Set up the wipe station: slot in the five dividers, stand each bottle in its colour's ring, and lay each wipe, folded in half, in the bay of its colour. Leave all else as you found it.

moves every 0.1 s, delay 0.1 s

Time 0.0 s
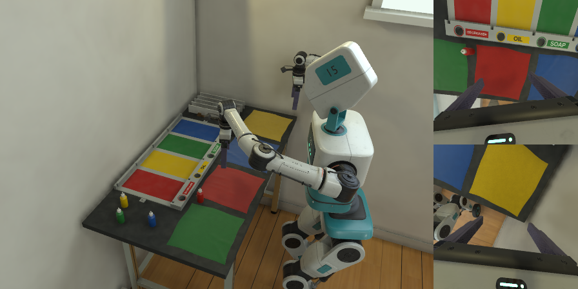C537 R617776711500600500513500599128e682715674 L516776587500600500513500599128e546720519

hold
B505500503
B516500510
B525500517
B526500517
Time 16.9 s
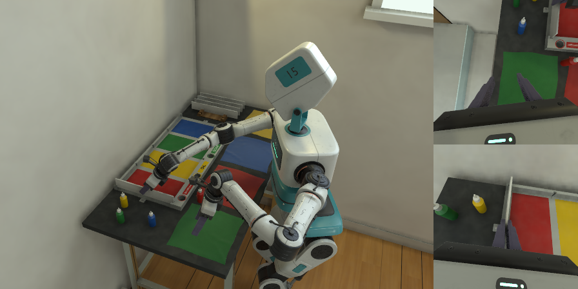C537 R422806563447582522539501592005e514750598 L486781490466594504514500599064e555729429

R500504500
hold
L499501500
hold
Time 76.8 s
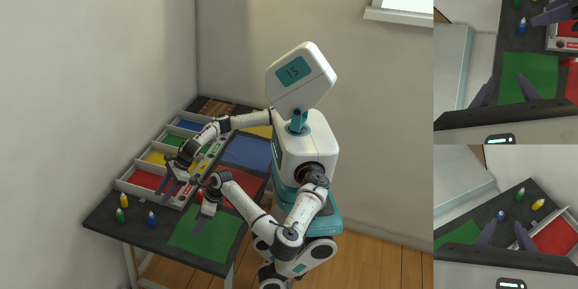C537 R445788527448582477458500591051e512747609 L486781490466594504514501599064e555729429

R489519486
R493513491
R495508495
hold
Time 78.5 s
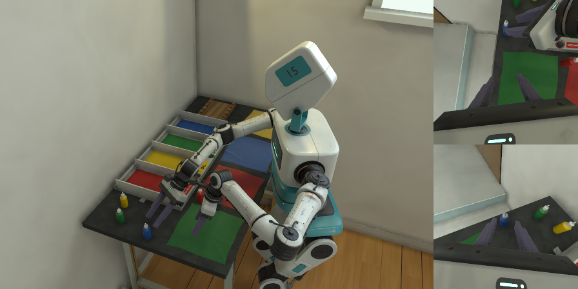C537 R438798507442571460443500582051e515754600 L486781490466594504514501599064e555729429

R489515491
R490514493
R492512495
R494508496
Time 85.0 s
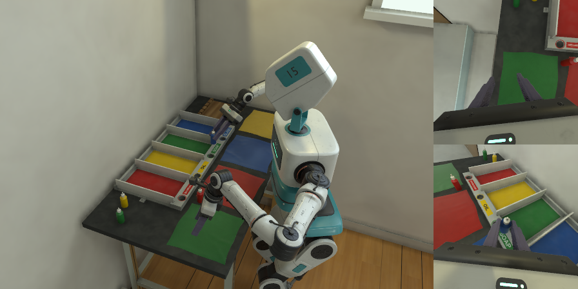C537 R504786645438570465451500587029e618721687 L486781490466594505514500599064e555729429

R520500542
R519502540500500500500
R515510532
R510517522
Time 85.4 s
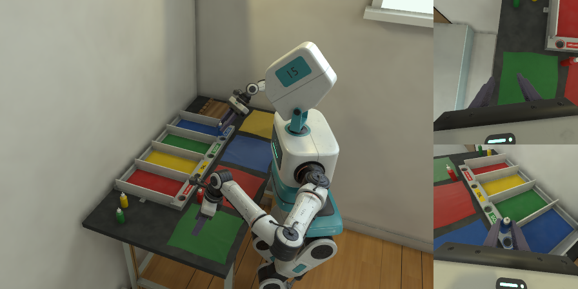C537 R512786663437570465452500588029e628725683 L486781490466594505515500599064e555729429

R505520511501501499500
R501519503
R500515500
R500509500
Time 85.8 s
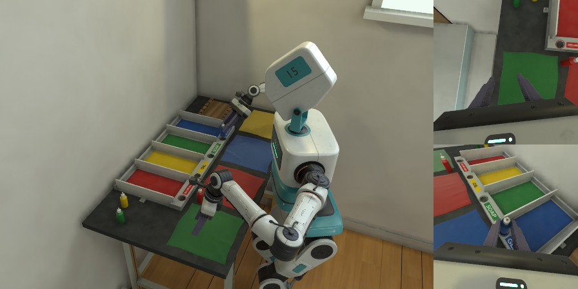C537 R514795667438571466452500588029e628727683 L486781490466594505514500599064e555729429

hold
R500501500
hold
hold
hold
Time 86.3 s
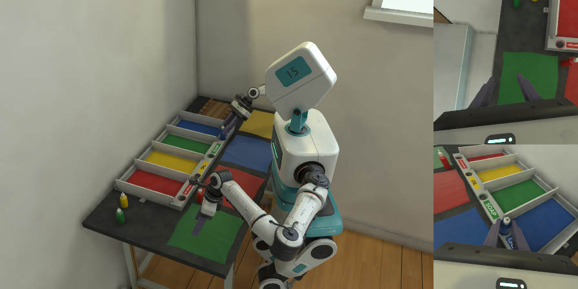C537 R514796667438571466452500588029e628727683 L486781490466594504514501599064e555729429

R500501499
R501503499
R501505500
R500504500
R499503500
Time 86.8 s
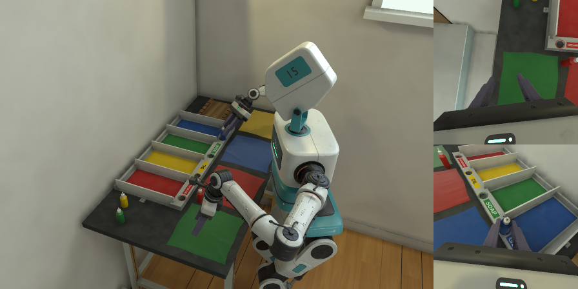C537 R514798667438571466452500588029e627727684 L486781490466594504514501599064e555729429

R500504500
R500505500
R500505500
R500505500
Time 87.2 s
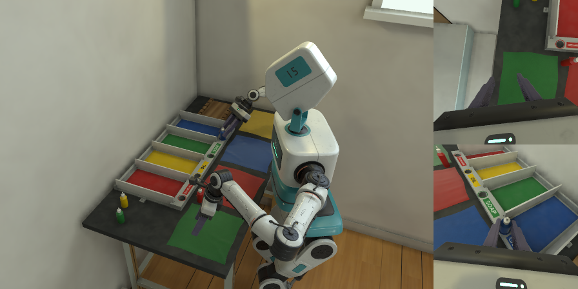C537 R514800667438571466452500588029e627727684 L486781490466594504514501599064e555729429

R500505500
R500506500
R500506500
R500505500
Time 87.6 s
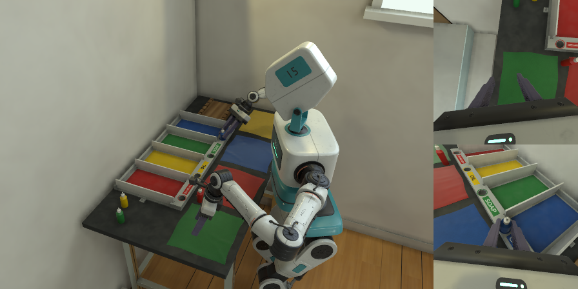C537 R514803667438571466452500588029e626728684 L486781490466594504514500599064e555729429

hold
hold
R501501500500500500517
hold
hold
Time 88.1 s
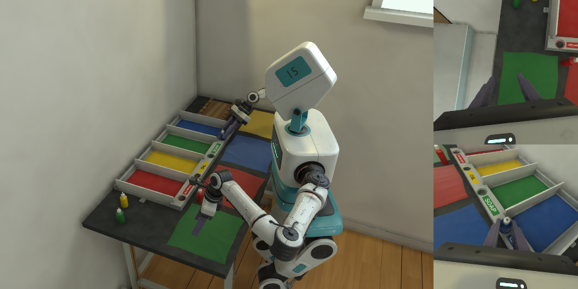C537 R514803667437570466452500588029e626728684 L486781490466594504514500599064e555729429

hold
hold
hold
hold
hold
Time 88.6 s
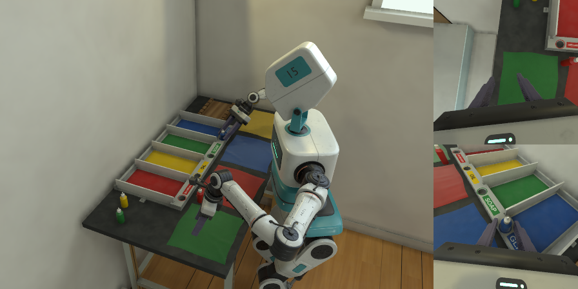C537 R514803667438571466452500588046e626728684 L486781490466594504514500599064e555729429

R501497501
R502493501
R504486502
R506480504
R509472505
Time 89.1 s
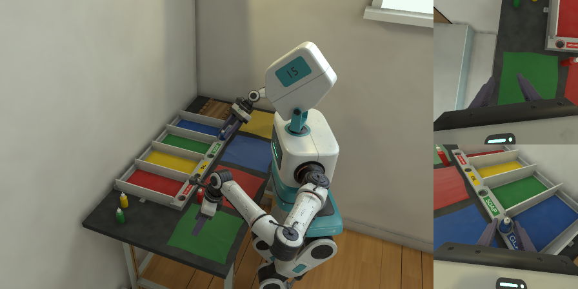C537 R516799667438571466452500588046e629727682 L486781490466594504514501599064e555729429

R511467504500499500500
R511471498501496499500
R509479492503493498500
R508487489505490496500
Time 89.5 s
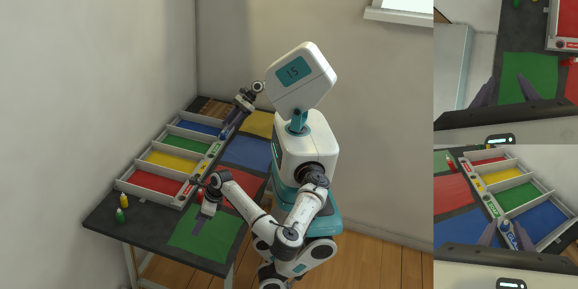C537 R520786668440572465449499586046e634725679 L486781490466594504514501599064e555729429

R507493488506487495500
R506496486506486496500
R506497484507486496500
R506497483507486495500
